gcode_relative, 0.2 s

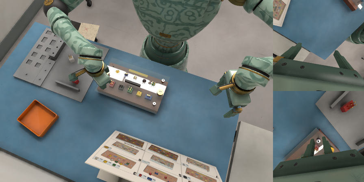R 517 -186 895, 0 0 -100, -55 -84 0, 26. L 473 285 987, 0 0 -100, -94 -34 0, 110. Base. Camera 811 73 1671, -37 -13 -92, -31 95 -1

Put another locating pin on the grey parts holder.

T1 G91 G1 X0.0 Y0.1 Z-4.1
